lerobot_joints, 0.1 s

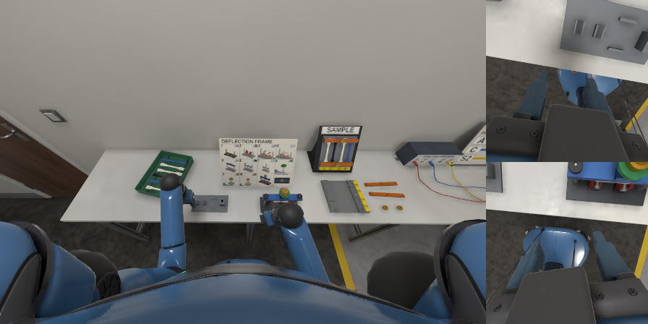R joints -24 -21 141 -3 -102 8, 325 -117 207, 30 8 -95, 26 -96 0, 70. L joints 10 -4 114 0 -110 -10, 401 269 132, 0 -1 -100, 0 -100 1, 50. Torso joints 830. Base. Head 0 54. Camera 103 0 897, 59 0 -81, 0 -100 0
{"right_j1.pos": -24.0, "right_j2.pos": -21.5, "right_j3.pos": 141.3, "right_j4.pos": -2.7, "right_j5.pos": -102.1, "right_j6.pos": 7.8, "right_grip.pos": 74, "left_j1.pos": 9.6, "left_j2.pos": -3.6, "left_j3.pos": 113.8, "left_j4.pos": 0.4, "left_j5.pos": -110.2, "left_j6.pos": -9.6, "left_grip.pos": 54, "t1.pos": 830.1, "forward.pos": 0.0, "left.pos": 0.0, "turn_left.pos": 0.0, "pan.pos": 0.1, "tilt.pos": 54.0}

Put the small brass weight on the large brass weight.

{"right_j1.pos": -34.0, "right_j2.pos": -25.7, "right_j3.pos": 141.9, "right_j4.pos": -5.3, "right_j5.pos": -98.9, "right_j6.pos": 17.1, "right_grip.pos": 74, "left_j1.pos": 9.7, "left_j2.pos": -3.5, "left_j3.pos": 113.8, "left_j4.pos": 0.4, "left_j5.pos": -110.2, "left_j6.pos": -9.6, "left_grip.pos": 53, "t1.pos": 830.1, "forward.pos": 0.1, "left.pos": 0.0, "turn_left.pos": 0.0, "pan.pos": 0.1, "tilt.pos": 54.0}
